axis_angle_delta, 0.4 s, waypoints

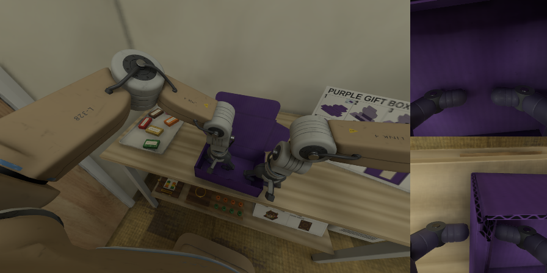R 403 -82 18, 19 9 -98, 0 100 9, 24, tips 0 -17 127, 0 23 130. L 437 80 -2, 18 -1 -98, 10 99 1, 22, tips 0 20 127, 0 -19 127. Base. Head 19 45. Camera 103 27 519, 67 23 -71, 33 -94 0

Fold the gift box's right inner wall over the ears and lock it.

right position: 0.1 -0.3 0.0; rotation: -0.79 -0.06 -0.61 0.2; gripper: 0.4; thumb: 0.0 0.6 -0.2; index: 0.0 -1.8 -0.8
left position: -0.1 0.2 -1.1; rotation: -0.89 0.47 -0.02 0.7; gripper: 2.8; thumb: 0.0 0.2 0.4; index: 0.0 -0.3 0.4
base: 0.0 0.0 0.0
head: -0.1 0.0
